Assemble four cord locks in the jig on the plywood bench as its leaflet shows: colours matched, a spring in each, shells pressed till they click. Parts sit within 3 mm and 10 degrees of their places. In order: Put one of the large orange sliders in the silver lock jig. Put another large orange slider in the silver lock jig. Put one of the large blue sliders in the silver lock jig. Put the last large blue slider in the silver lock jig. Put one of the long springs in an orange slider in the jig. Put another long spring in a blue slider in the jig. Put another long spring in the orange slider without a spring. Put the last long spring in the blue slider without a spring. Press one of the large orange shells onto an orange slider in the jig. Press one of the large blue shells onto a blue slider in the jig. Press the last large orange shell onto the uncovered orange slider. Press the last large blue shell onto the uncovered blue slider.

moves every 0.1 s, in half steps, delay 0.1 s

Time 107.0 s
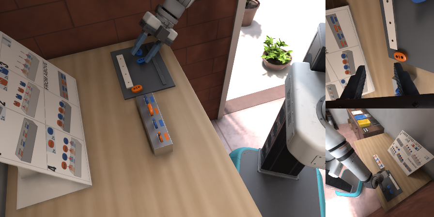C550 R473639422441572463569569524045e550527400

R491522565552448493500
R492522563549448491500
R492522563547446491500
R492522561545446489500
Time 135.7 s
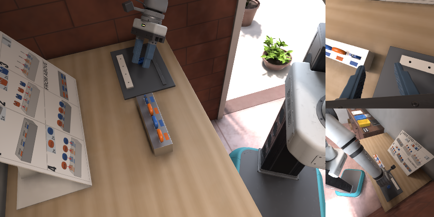C550 R474639411471579447431521570046e544531397

R498524557539436510500
R496524555537434508500
R496526557537434506500
R496528557535432504500
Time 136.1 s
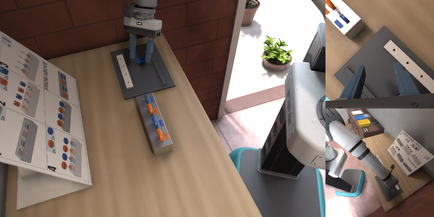C550 R473644423486590460406500534046e540537399

R496532557532432503500
R496538557530432503500
R496540555528434501500
R495542551526440499500
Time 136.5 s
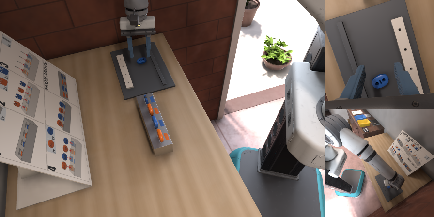C550 R472650435498597477401495486046e535543400

R494540543520448498500
R496528524512468499500
R499512510
hold
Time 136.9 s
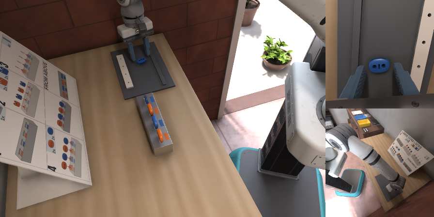C550 R471658443505599491412500452046e532550401

hold
R502512500
R504522498
R504526498
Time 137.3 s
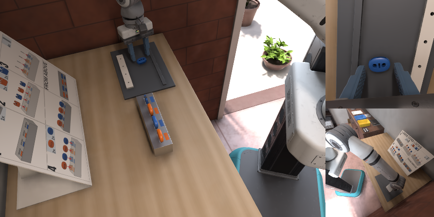C550 R471659443505600492413500451046e531551401

R500518500
R500510500
R500504500
hold
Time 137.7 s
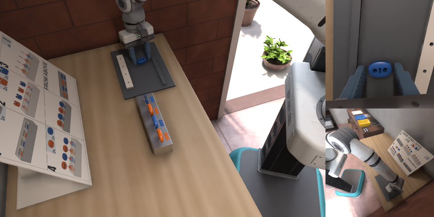C550 R472663443505600492413500451046e531553401

R500500500500500500485
hold
hold
hold
